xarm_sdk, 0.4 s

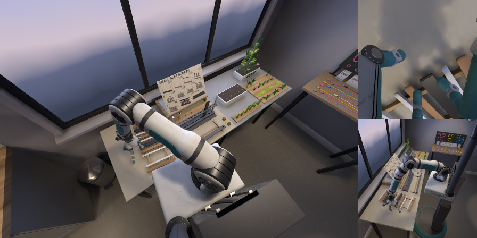R 489 310 47, 0 0 -100, 3 -100 0, 71, tips 0 -43 147, 113 -36 129, 25 35 147, -26 35 147, -109 -36 132. Base. Camera 7 161 1015, 50 -23 -83, -41 -91 0
arm.set_servo_cartesian([489.1, 309.5, 46.7, -180.0, 0.0, 1.7])
arm.set_gripper_position(380)
arm.move_thumb(0.0, -43.2, 146.6)
arm.move_index(113.0, -36.4, 128.8)
arm.move_middle(25.3, 34.9, 146.6)
arm.move_ring(-25.7, 35.3, 146.5)
arm.move_little(-109.3, -35.5, 132.4)
base.move(0.0, 0.0, 0.0)

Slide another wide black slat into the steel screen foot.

arm.set_servo_cartesian([488.8, 308.8, 23.9, -180.0, 0.1, 1.2])
arm.set_gripper_position(337)
arm.move_thumb(0.0, -38.2, 146.6)
arm.move_index(113.3, -36.5, 128.6)
arm.move_middle(22.3, 30.9, 146.6)
arm.move_ring(-22.7, 31.3, 146.5)
arm.move_little(-112.9, -36.6, 128.8)
base.move(-0.1, 0.0, 0.0)
